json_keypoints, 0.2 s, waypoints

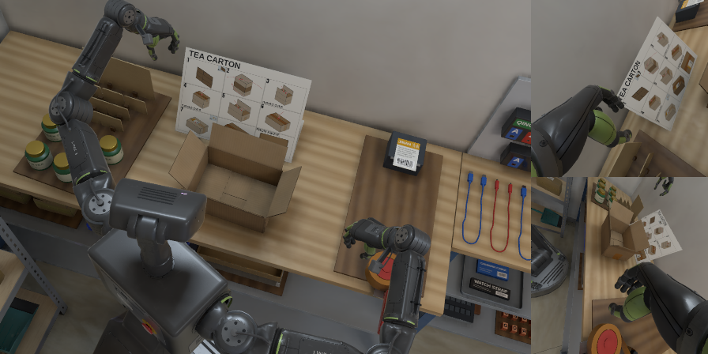R 453 -275 242, -1 0 -100, 9 100 -1, 30, tips 15 24 124, 21 69 125, 4 69 125, -12 70 121, -28 72 109. L 517 531 339, -1 0 -100, -98 18 1, 44, tips 15 -17 125, 23 -76 125, 6 -76 126, -10 -40 66, -22 -39 59. Base. Camera -219 -421 1582, 43 30 -85, 66 -75 7
{"right": {"points": [454.0, -274.1, 361.6, 450.8, -299.5, 241.8, 455.3, -249.8, 241.5], "thumb": [15.1, 24.1, 124.4], "index": [21.2, 68.8, 125.1], "middle": [3.8, 69.1, 125.3], "ring": [-12.2, 69.8, 121.4], "little": [-27.9, 72.0, 109.4]}, "left": {"points": [517.3, 531.0, 459.0, 485.0, 537.0, 339.2, 548.2, 525.1, 338.8], "thumb": [15.3, -16.8, 124.8], "index": [23.5, -75.9, 124.9], "middle": [6.2, -76.3, 125.6], "ring": [-10.3, -39.7, 66.4], "little": [-21.5, -39.3, 59.5]}, "base": [0.0, 0.0, 0.000]}

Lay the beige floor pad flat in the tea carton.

{"right": {"points": [453.7, -274.4, 361.9, 450.6, -299.7, 242.0, 455.1, -250.1, 241.8], "thumb": [15.1, 24.0, 124.8], "index": [21.2, 68.6, 125.7], "middle": [3.8, 68.4, 125.3]}, "left": {"points": [512.6, 556.7, 447.8, 479.8, 560.1, 328.0, 543.9, 553.2, 327.6], "thumb": [15.4, -16.9, 124.8], "index": [23.5, -76.5, 124.7], "ring": [-10.3, -39.8, 66.6], "little": [-21.5, -39.5, 59.4]}, "base": [0.2, 0.0, 0.000]}
